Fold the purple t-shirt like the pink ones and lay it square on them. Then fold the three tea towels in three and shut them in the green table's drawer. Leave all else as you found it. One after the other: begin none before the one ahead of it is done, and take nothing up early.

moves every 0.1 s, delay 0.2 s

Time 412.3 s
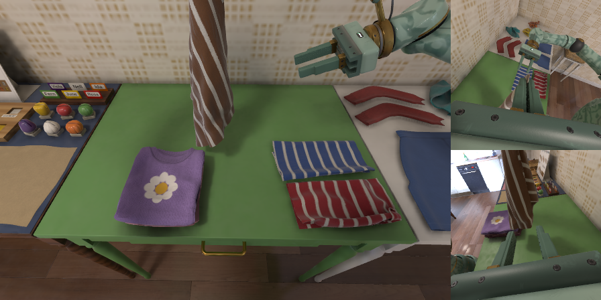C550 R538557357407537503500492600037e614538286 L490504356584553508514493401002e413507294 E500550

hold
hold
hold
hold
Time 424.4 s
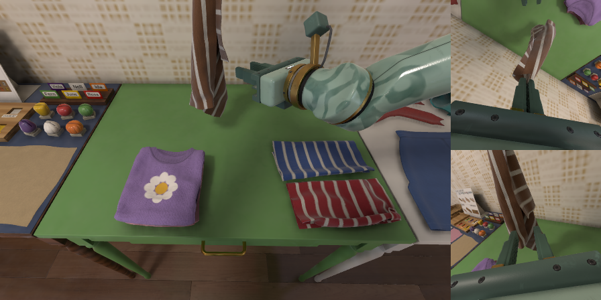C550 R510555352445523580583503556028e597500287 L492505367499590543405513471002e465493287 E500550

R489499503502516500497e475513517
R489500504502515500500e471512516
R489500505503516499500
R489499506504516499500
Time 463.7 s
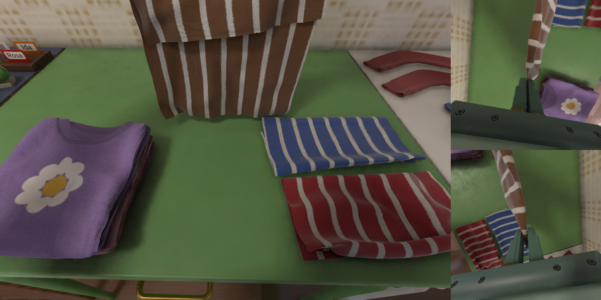C550 R528506334488597520501480598009e581482275 L474508333512597521501521402002e420483275 E500550

hold
hold
hold
hold
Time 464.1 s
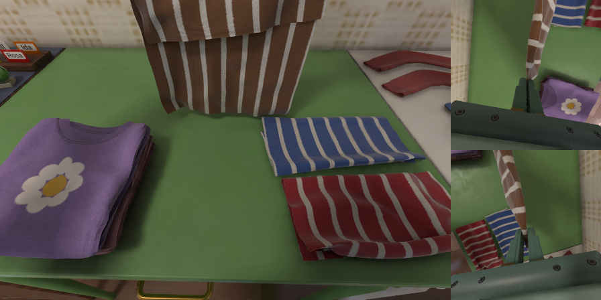C550 R528506334488597520501480598009e581482275 L474508333512597521501521402002e420483275 E500550

hold
hold
hold
hold
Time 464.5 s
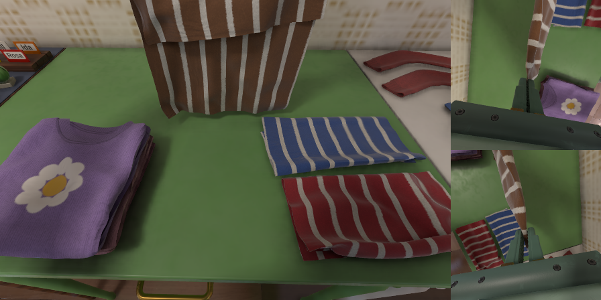C550 R528506334488597520501480598009e581482275 L474508333512597521501521402002e420483275 E500550

hold
hold
hold
hold
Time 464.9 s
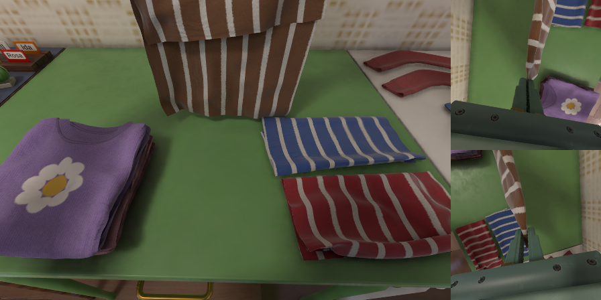C550 R528506334488597520501480598009e581482275 L474508333512597521501521402002e420483275 E500550

hold
hold
hold
hold
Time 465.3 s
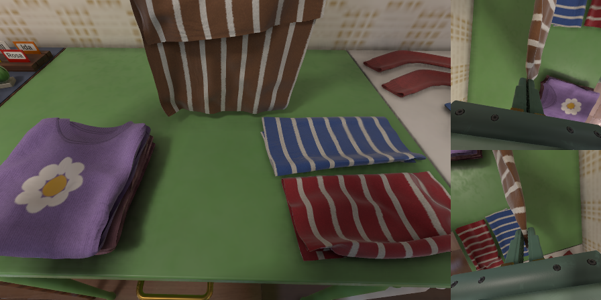C550 R528506334488597520501480598009e581482275 L474508333512597521501521402002e420483275 E500550

hold
hold
hold
hold
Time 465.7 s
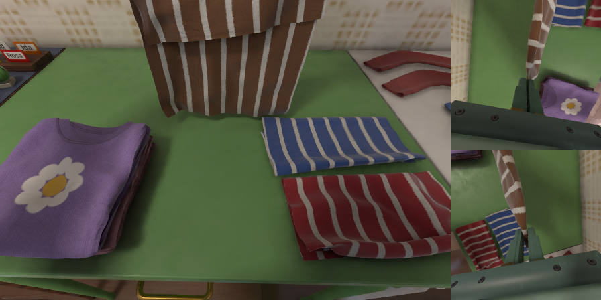C550 R528506334488597520501480598009e581482275 L474508333512597521501521402002e420483275 E500550

hold
hold
hold
hold
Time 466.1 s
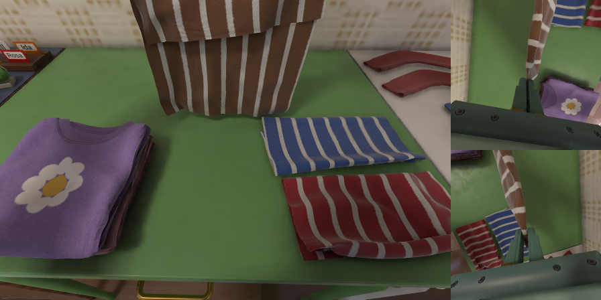C550 R528506334488597520501480598009e581482275 L474508333512597521501521402002e420483275 E500550

hold
hold
R500500500 L500500500501500500500
R500504502501500500500 L500503502
R500508505 L500507505
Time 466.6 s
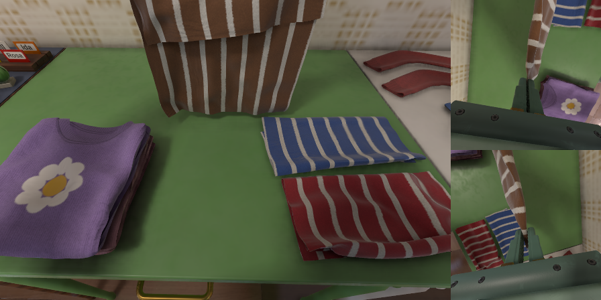C550 R528506334488597520501480598009e581482275 L474508333512597521501521402002e420483275 E500550

R501509508501500500500 L500510508501500500500
R501510510502501500500 L500510510502500500500
R500510512 L500509512502499500500
R500509514502500500500 L500509515503499500500
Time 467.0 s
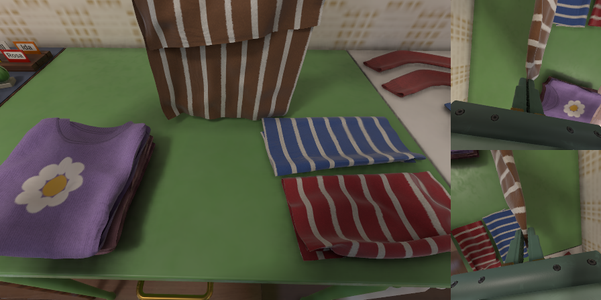C550 R528509336488597521501479598009e582483276 L474511336512597522501522402002e420484277 E500550

R500510517503500500500 L500510518503500500500
R500511518503500500500 L500511519503500500500
R500512519503500500500 L501511519503500500500
R500513519503500500500 L500512519504500500500
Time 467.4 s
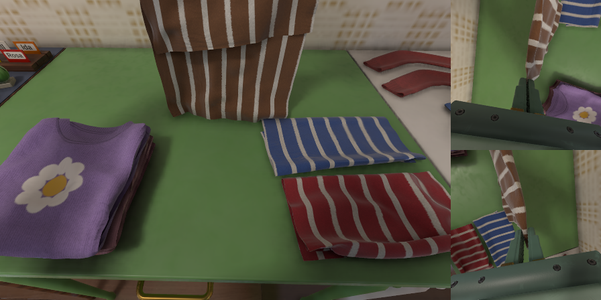C550 R528514343488596524502476597009e581486279 L474515342512596525501525403002e421487280 E500550

R500513519504500500500 L500513520504499499500
R500514520504500500500 L500514520504499499500
R500516522504501500500 L500516522504500500500
R500518523504501500500 L500517523504500500500
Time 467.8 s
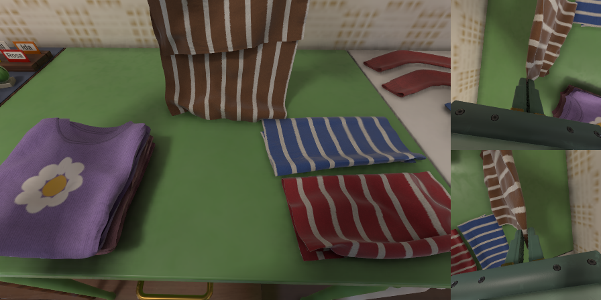C550 R528520351488595529502471596009e579490283 L474521351512595529502529404002e422491283 E500550

R500519523504500500500 L501519523504500500500
R500520524504500500500 L500519524504500500500
R500521525504500500500 L500521526504500500500
R500522526504500500500 L501522527504499500500
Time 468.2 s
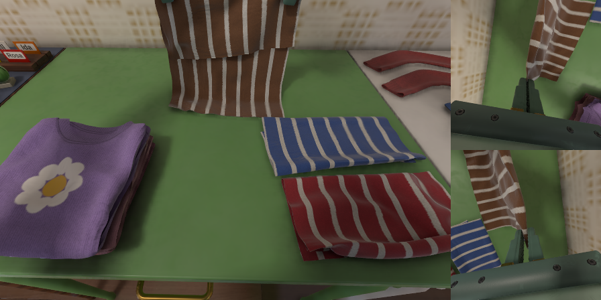C550 R528528361488593534502466594009e577496287 L474530361512593534502534406002e425497288 E500550

R500524527504500500500 L500524527504499500500
R501523525504500500500 L500523525504500500500
R500513515 L500513516503500499500
R500503504 L501503505
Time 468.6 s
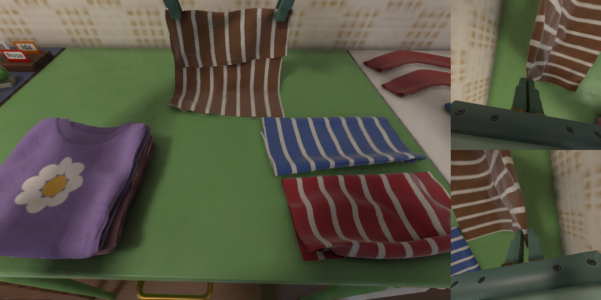C550 R528539373488592539502461592009e573504292 L474540373511592539502539408002e430504292 E500550

L500498498501500500500
hold
R500500500
hold
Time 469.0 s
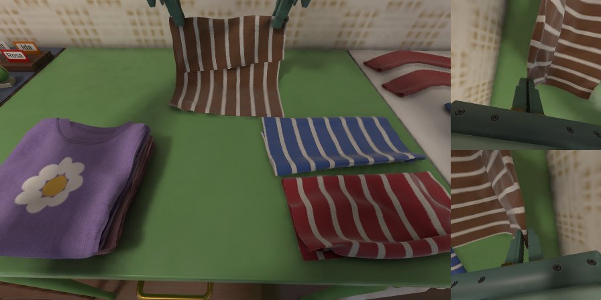C550 R528542377488591541502459591009e571506294 L474544377512590541502541409002e431507294 E500550

L500498499
hold
R500498499
hold
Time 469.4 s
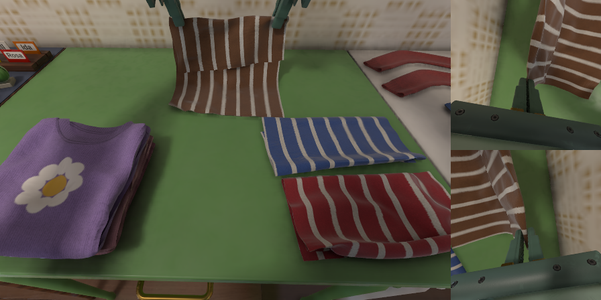C550 R528543377488591541503459591009e571507294 L474544377512590541502541409002e431507294 E500550

hold
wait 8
R500500492499500500500 L499500494499500500500
R500501485498500500500 L499501488498500500500
R500501483498500500500 L499501485498500500500
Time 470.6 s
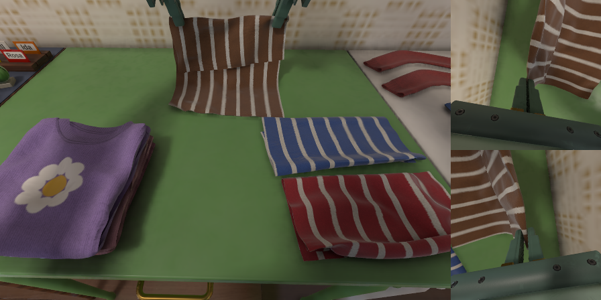C550 R528542377488591541502459591009e571506294 L474544377512590541502541409002e431507294 E500550

R499503482498500500500 L499503484498500500500
R499507481497500500500 L499507483498500500500
R499510481 L499510482498500500500
R500514480498500500500 L499513480
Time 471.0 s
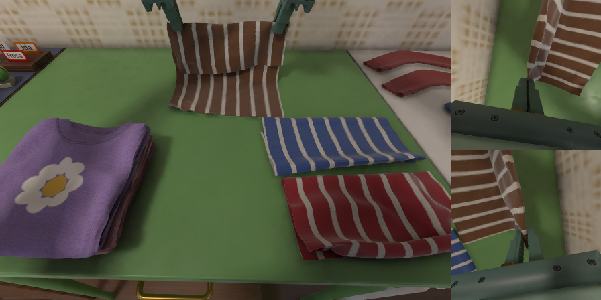C550 R528544371488592538502462592009e577505292 L474545372512592538502538408002e426506292 E500550

R499516480 L499516480498500500500
R499518481498500500500 L499518481
R499519481 L499519481498500500500
R500519480498499500500 L499519480
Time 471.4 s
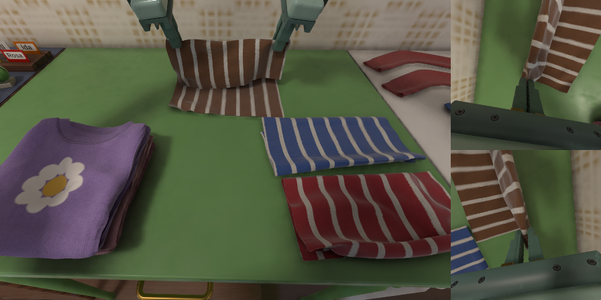C550 R527550363488593536503464593009e584506291 L473551364512593536502536407002e418508291 E500550

R500519479498499500500 L499520480498501501500
R499520480498500500500 L499521481
R499521481498500500500 L499521482498500500500
R500519484498500500500 L499518484
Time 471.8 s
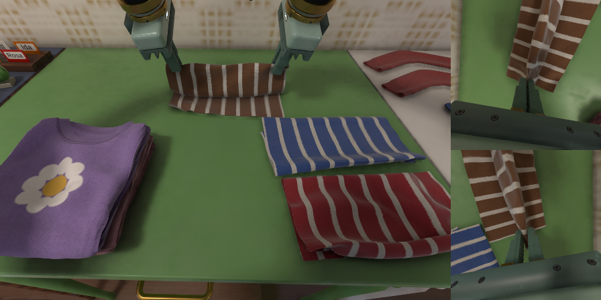C550 R527558354488593533502467594009e590509289 L473560355512593534502534406002e412511290 E500550

R500516486 L499516486499500500500
R499512488 L500513489499500500500
R500509490 L499510491
R500508492 L499508492
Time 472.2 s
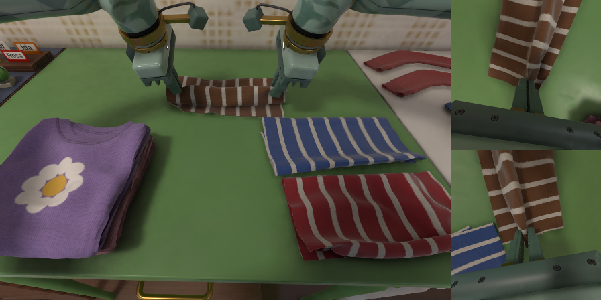C550 R527566348488594531502469595009e593512289 L473568349512594532502532405002e407514289 E500550

R499508493 L500507493
R499506495 L500506495
R500503497 L499504497
R500501498
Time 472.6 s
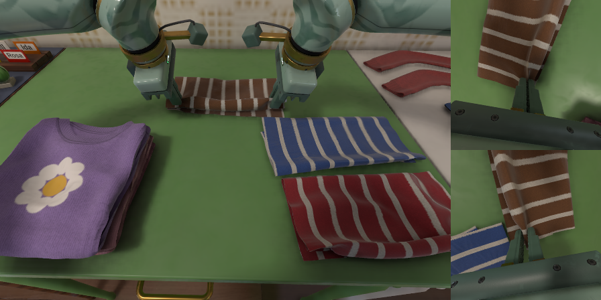C550 R526571344488594531502469595009e595514289 L473573345512594531502531405002e406516289 E500550

hold
hold
hold
hold
R500499499500500500510 L500499499500500500510
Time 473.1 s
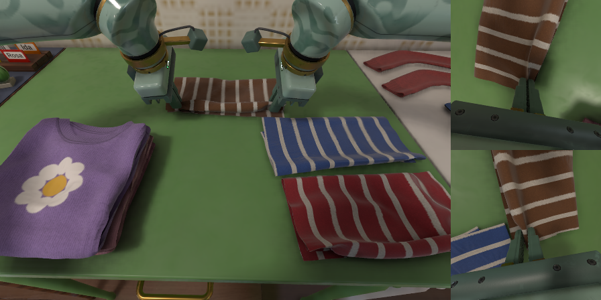C550 R526573343488594531502469595009e595514289 L473574344512594531502531405002e405517288 E500550

R500498499500500500503 L500499499500500500508
hold
hold
R500499499500500500507 L500498499500500500506
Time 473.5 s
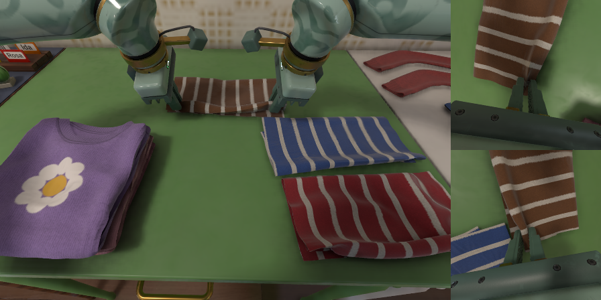C550 R526572343488594531502469595013e595514289 L473574344512594531502531405010e405517288 E500550

R500498499
R500495498500500500504 L500496499500500500509
R501492498 L500493498
R501488497 L499489497501500500503
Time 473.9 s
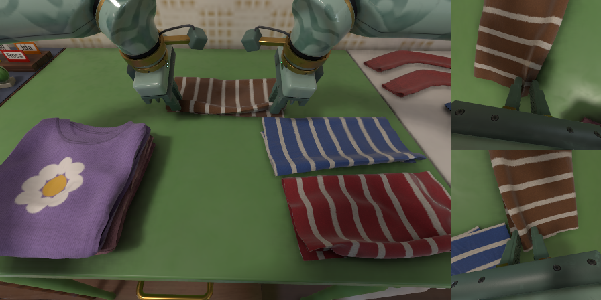C550 R526572343488594531502469595024e595514289 L473574344512594531502531405021e405516288 E500550

R501485497 L499486496
R502483495500500500505 L498483494
R504481492 L498481492
R507478488499500500503 L498478487501500500504
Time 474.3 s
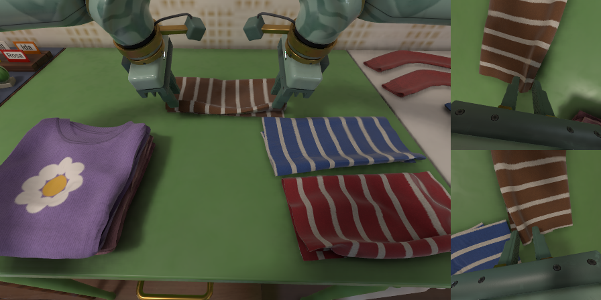C550 R527566342488594531502469595029e596512288 L472569343512594532502532405024e405514287 E500550

R510476484 L498475482503500500500
R512473479498500500500 L497472478504500499500
R514470476497500500500 L496470473504500499500
R511476480 L497476478503500499500
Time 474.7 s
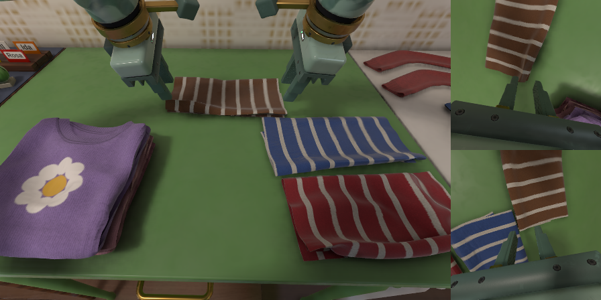C550 R531557336488595530502470595032e599507284 L471559337512593535502535406028e402509284 E500550

R505489490 L499489490
R501499498499500500503 L500498498
hold
hold
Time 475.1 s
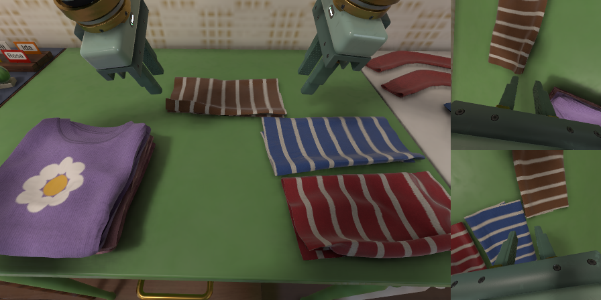C550 R534549330488595528502472596032e604503279 L470551330513592538502538407028e397505279 E500550

R500498499
hold
hold
hold
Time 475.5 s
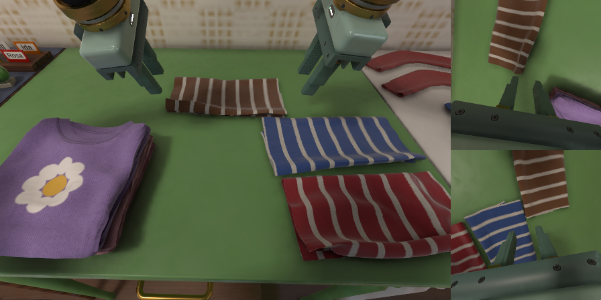C550 R534549330488595527502473596035e604503279 L470551330513592538502538407028e398505279 E500550

L500498499
R500494499501500500500e500496498 L500493499e500497499
R500485498e499491497 L500485498501500500500e501492497
R500476497e498485495 L500477497e502485495
R500473497e496480494 L500473497e503480493
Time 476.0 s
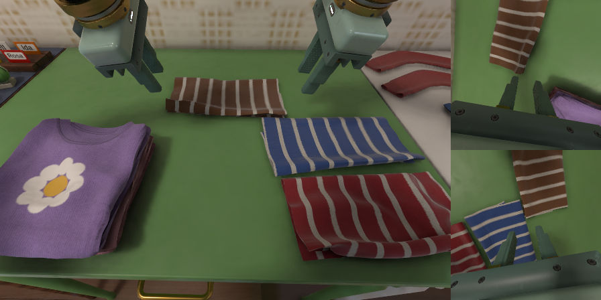C550 R534549330488595528502472596035e604503279 L470550330513592538502538407028e398506279 E500550

R500472499e496479494 L500472499e504478493
R500475500e496480494 L500475500e504479493
R500479500e497482494 L500478500e503481494
R500481500e496483495 L500481500e503483495
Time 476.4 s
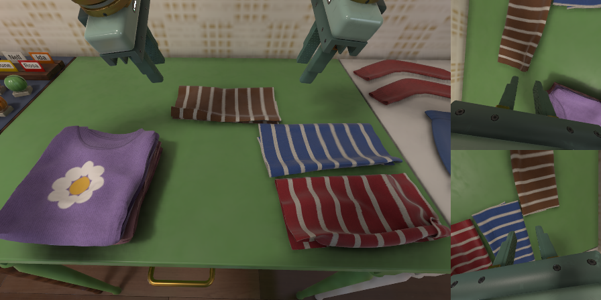C550 R534547336488595528502472596035e602506282 L470548336513591538502538408028e399508283 E500550

R500484500e497485496 L501484500e503485495
R500488500e497486496 L500487501e502485496
R500492501e497490498 L500492501500500500500e502490497
R500498501 L500498500
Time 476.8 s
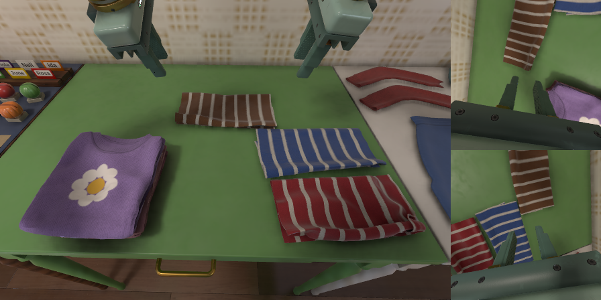C550 R534548340488595528502472596035e601506285 L470549341513591538502538408028e401508285 E500550

hold
R501499500500500500500
L500497499500500500500
hold
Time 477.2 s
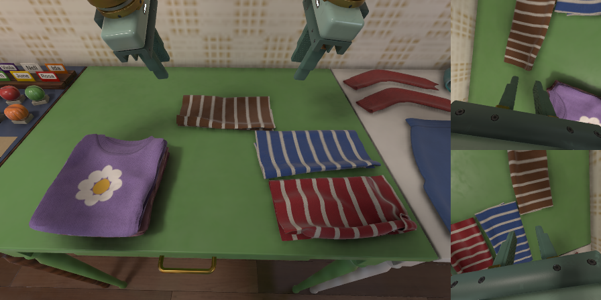C550 R534550343488595528502473596035e600507286 L470552343513592538502538407028e401509286 E500550

B498499500
B491497500
B481493500
B470489499
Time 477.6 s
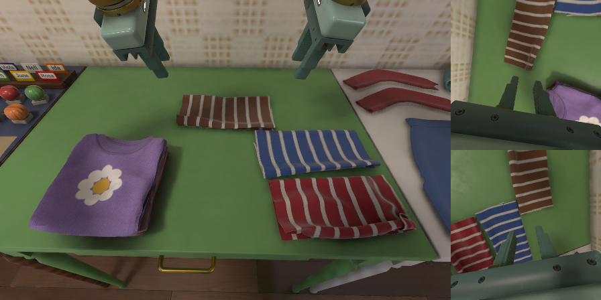C550 R534550343488595527502473596035e600507286 L470552343513592537502538407028e401509286 E500550

B461486499
R500499498500500500500 B454484500
B447481500
R500498498 B443479499
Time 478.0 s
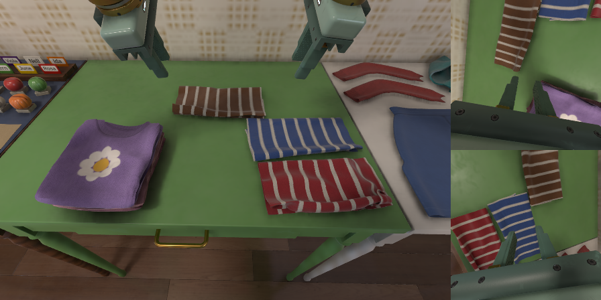C550 R534550343488595528502472596035e600507286 L470551343513592538502538407028e401509286 E500550

B440478499
B438478499
B440478499
B442479500
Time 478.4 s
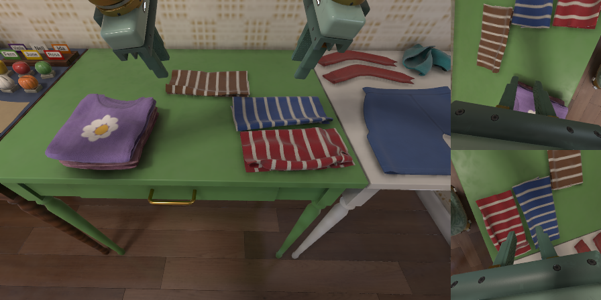C550 R534550343488595527502473596035e598507290 L470551343513592538502538407028e400509290 E500550

B446481500
B453483499
B462486499
B470489500
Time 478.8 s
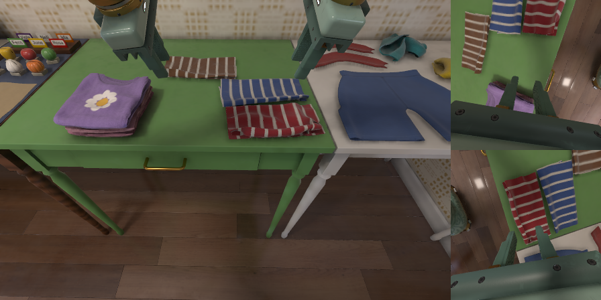C550 R534550343488595528502473596035e599507289 L470551343513592538502538407028e400509289 E500550

L499501501 B480493500
B490496500
hold
hold
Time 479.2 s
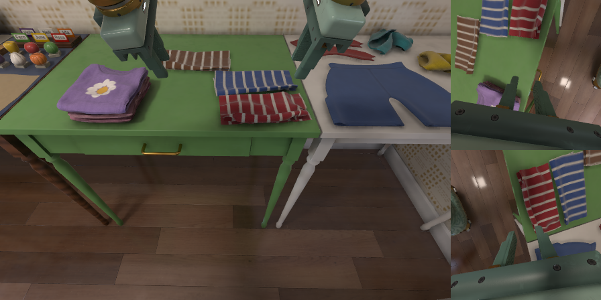C550 R534550343488595528502472596035e600507287 L470551343513592538502538408028e401509287 E500550

hold
hold
hold
hold
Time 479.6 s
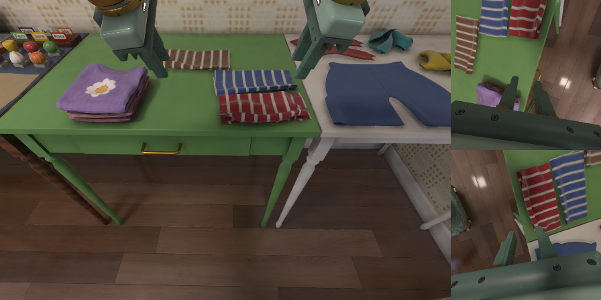C550 R534550343488595527502473596035e600507286 L470551343513592538502538407028e401509286 E500550

L493518497501499501500
L486536495501499503500
L483542495501499503500
L484542494501499504500
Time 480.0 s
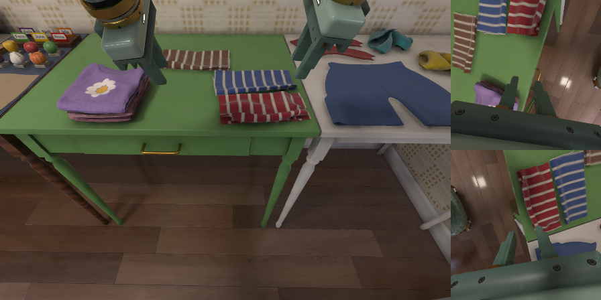C550 R534550343488595527502473596035e600507286 L468557342512592539502539408028e400511286 E500550

L484542494502499504500
L484542494502499503500
L483542494501498503500
L484542494501498504500
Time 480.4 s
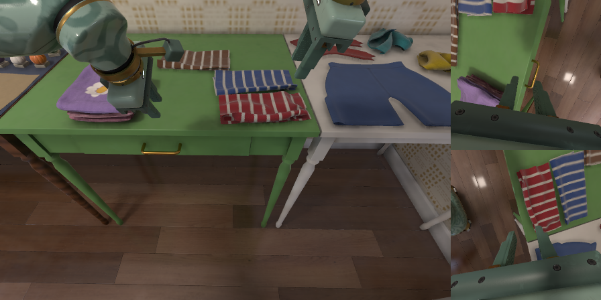C550 R534550343488595527502473596035e600507286 L461576340506591540501540409028e394519285 E500550

L485542494501499504500
L485539494501499503500
L490523496
hold
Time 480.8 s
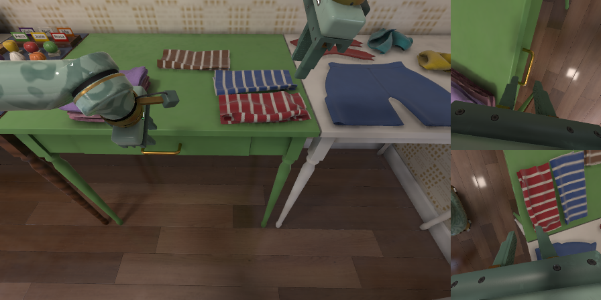C550 R534550343488595527502473596035e600507286 L454595337501591542501542409028e391528284 E500550

hold
hold
L500507504
L500516508500500500497
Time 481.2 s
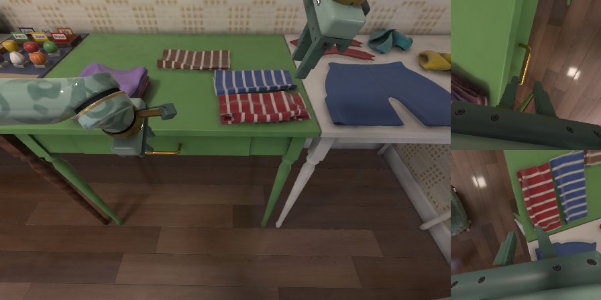C550 R534550343488595527502473596035e600507286 L453599336500591542501542409028e389531283 E500550

L500520509
L500519509
L500518509
L500517508
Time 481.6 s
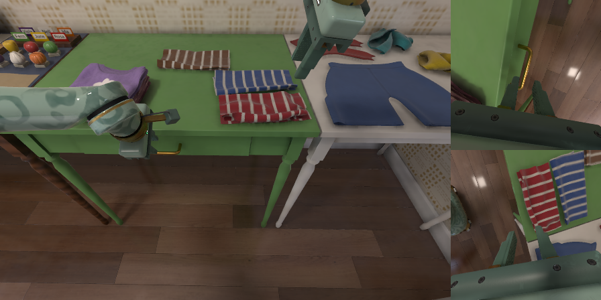C550 R534550343488595527502473596035e600507286 L453606339500591542501542409025e391534285 E500550

L500510504
L500503501501500500497
hold
L500499499
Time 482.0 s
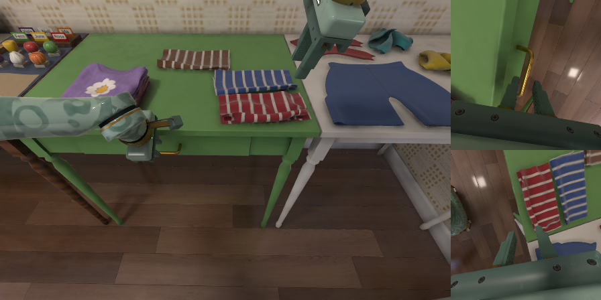C550 R534550343488595527502473596035e600507286 L453612342500591542501542409022e393538286 E500550

hold
hold
L499504501504500500500
L499509503508500500500
L500512504508500500500
